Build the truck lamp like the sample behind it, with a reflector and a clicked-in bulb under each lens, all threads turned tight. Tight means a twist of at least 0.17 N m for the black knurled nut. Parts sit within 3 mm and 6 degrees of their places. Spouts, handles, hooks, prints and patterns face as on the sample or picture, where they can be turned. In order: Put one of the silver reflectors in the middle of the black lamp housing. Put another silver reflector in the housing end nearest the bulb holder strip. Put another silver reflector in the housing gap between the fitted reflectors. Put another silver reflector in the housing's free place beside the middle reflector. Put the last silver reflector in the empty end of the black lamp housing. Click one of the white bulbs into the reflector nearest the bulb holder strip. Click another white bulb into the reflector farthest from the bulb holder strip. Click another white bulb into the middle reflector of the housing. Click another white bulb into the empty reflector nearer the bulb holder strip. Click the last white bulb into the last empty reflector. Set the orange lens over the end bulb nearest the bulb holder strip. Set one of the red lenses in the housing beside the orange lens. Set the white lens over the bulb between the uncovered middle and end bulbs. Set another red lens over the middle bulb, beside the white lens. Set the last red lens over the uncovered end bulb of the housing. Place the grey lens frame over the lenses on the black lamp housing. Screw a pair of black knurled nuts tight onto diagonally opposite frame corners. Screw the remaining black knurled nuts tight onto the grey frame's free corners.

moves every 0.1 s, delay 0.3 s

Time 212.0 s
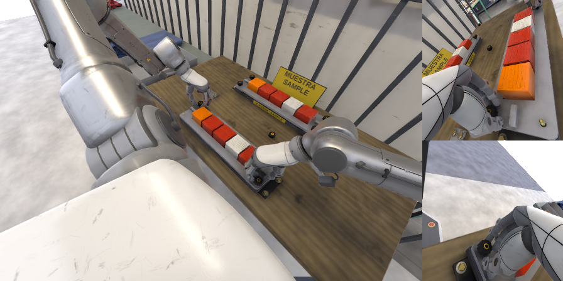C551 R536621313500600500403500524019t515530634i525568635m507562633r489547560e616552243 L490621399500600499403500524021t515470634i524436634m507431635r489454560e425512361 E558552

R496500481t502511498e505495494 L504499515t502489499
R506500485t503515498e508498489 L493499511t502487498
R515500490t503515498 L483499505t502488498
R515498500t502510499 L483498496
R511500508t500499500i500501500 L489500487t500501500i500501499m499500500r500501502
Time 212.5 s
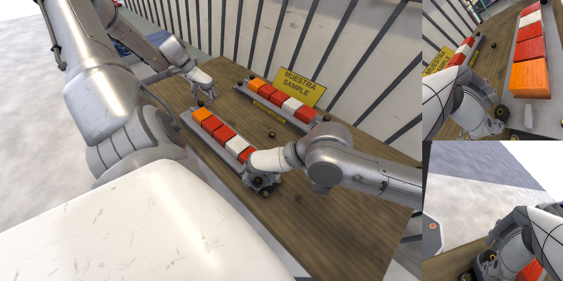C551 R534621306500600500403500524022t515528634i526567635m507567635r489547560e617550240 L491621405500600500403500524024t515470634i526430636m508430635r489455563e426515362 E558552

R508500514t499495501m499489497 L493500483t499504501i500507499
R504501516m499486496 L496500483i499508498
R495501513i498494499m499486495 L506500486t499503501i499507499m501507499
R485500507i497490498m499491496 L516500491i500501500m501509498
R484500498i498491499m500501500 L516500500t500501500i500499500m500507498
